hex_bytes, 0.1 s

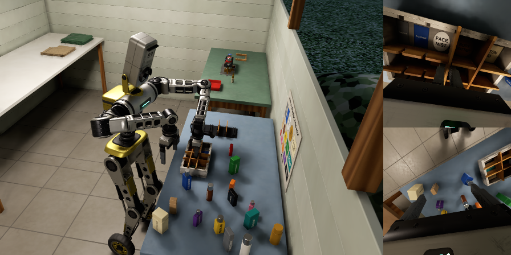R -64 915 1170, 0 100 0, 41 0 91, 110. L 81 1135 1469, -1 100 -1, -16 -1 -99, 13. Base. Camera 1189, 2 54 84, 100 -5 0

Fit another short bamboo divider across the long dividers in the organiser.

8008008008008008000008008007DB800800800D47800800800
